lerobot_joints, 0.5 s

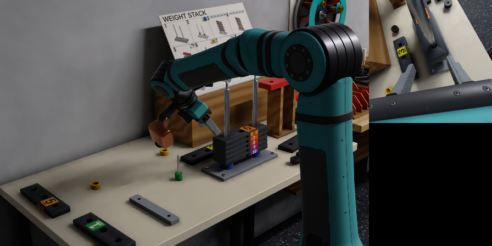R joints 3 2 109 -40 73 -72, 656 -172 158, -2 -62 -79, -99 10 -5, 65. Camera -451 761 719, 74 -57 -35, -61 -79 -3
{"j1.pos": 3.2, "j2.pos": 2.4, "j3.pos": 108.7, "j4.pos": -40.3, "j5.pos": 72.6, "j6.pos": -72.4, "grip.pos": 59}

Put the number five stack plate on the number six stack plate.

{"j1.pos": -5.9, "j2.pos": 10.7, "j3.pos": 95.5, "j4.pos": -21.6, "j5.pos": 89.1, "j6.pos": -47.8, "grip.pos": 59}
